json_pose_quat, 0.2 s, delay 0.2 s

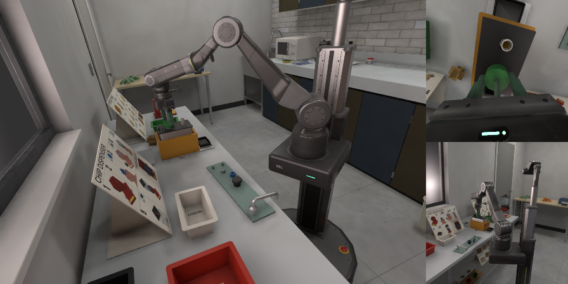R 316 -594 172, 0 0 -100, 18 98 0, 52. Base. Camera 923 271 564, -65 -61 -45, -65 75 -9
{"arm": {"position": [0.316, -0.594, 0.172], "rotation": [0.001, 0.090, 0.996, 0.000], "gripper": 0.052}, "base": [0.000, 0.000, 0.000]}

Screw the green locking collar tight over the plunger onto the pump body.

{"arm": {"position": [0.317, -0.593, 0.171], "rotation": [0.000, 0.387, 0.922, 0.000], "gripper": 0.042}}
